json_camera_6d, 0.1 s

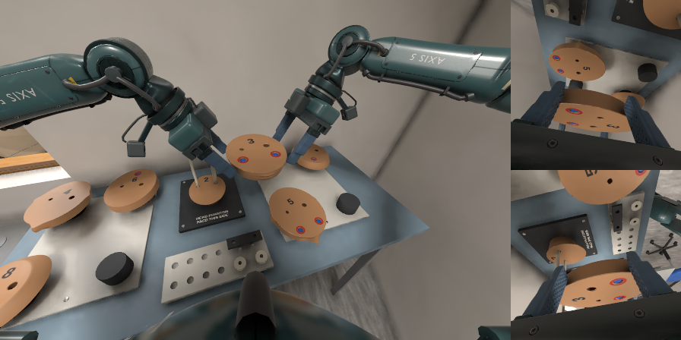R 66 -50 393, -48 76 43, 32 61 -73, 76. L -62 -24 361, 53 52 67, -30 -62 72, 76. Base. Head 0 40. Camera 458, 0 -76 -64
{"right": {"position": [0.066, -0.050, 0.393], "rotation": [0.818, 0.213, 0.534, 0.316, 0.609, -0.728], "gripper": 0.076}, "left": {"position": [-0.062, -0.024, 0.361], "rotation": [-0.794, 0.584, 0.169, -0.303, -0.620, 0.724], "gripper": 0.076}, "base": [0.000, 0.000, 0.000], "head": [0.001, 0.701]}

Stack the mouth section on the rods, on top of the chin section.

{"right": {"position": [0.005, -0.055, 0.380], "rotation": [0.798, 0.249, 0.549, 0.308, 0.615, -0.726], "gripper": 0.075}, "left": {"position": [-0.112, -0.030, 0.351], "rotation": [-0.785, 0.592, 0.183, -0.297, -0.619, 0.727], "gripper": 0.075}, "base": [0.000, 0.000, 0.000], "head": [0.001, 0.700]}
